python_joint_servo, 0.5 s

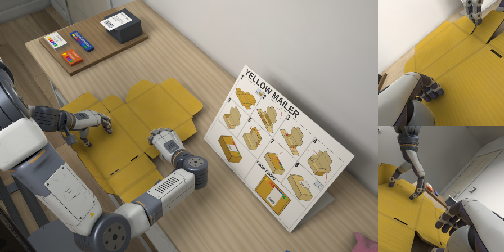R joints 10 32 -24 76 112 -72 -106, 431 -148 917, 7 59 -80, -3 81 59, 30, tips 15 22 124, 21 67 125, 4 67 125, -12 68 122, -27 72 109. L joints -19 13 -48 112 -44 -63 62, 313 33 878, 15 -1 -99, -99 -5 -15, 64, tips 15 -6 124, 21 -85 125, 4 -86 125, -12 -87 122, -28 -89 109. Torso joints 899. Base. Camera 72 -798 1907, 38 51 -77, 80 -60 0
right.servo_j([0.171, 0.564, -0.427, 1.319, 1.953, -1.253, -1.847])
right.gripper.move(0.030)
right.move_thumb(0.015, 0.022, 0.124)
right.move_index(0.021, 0.067, 0.125)
right.move_middle(0.004, 0.067, 0.125)
right.move_ring(-0.012, 0.068, 0.122)
right.move_little(-0.027, 0.072, 0.109)
left.servo_j([-0.331, 0.232, -0.837, 1.949, -0.771, -1.095, 1.089])
left.gripper.move(0.064)
left.move_thumb(0.015, -0.006, 0.124)
left.move_index(0.021, -0.085, 0.125)
left.move_middle(0.004, -0.086, 0.125)
left.move_ring(-0.012, -0.087, 0.122)
left.move_little(-0.028, -0.089, 0.109)
torso.move(0.899)
base.move(0.000, 0.000, 0.000)

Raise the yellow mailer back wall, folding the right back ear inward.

right.servo_j([0.453, 0.559, -0.755, 1.418, 1.520, -1.261, -1.181])
right.gripper.move(0.022)
right.move_index(0.021, 0.058, 0.125)
right.move_middle(0.004, 0.058, 0.125)
right.move_ring(-0.012, 0.058, 0.122)
right.move_little(-0.027, 0.062, 0.109)
left.servo_j([-0.276, 0.205, -0.797, 1.931, -0.558, -1.195, 0.951])
left.gripper.move(0.074)
left.move_thumb(0.014, -0.002, 0.124)
left.move_index(0.021, -0.086, 0.125)
left.move_middle(0.004, -0.086, 0.126)
left.move_little(-0.027, -0.089, 0.109)
torso.move(0.898)
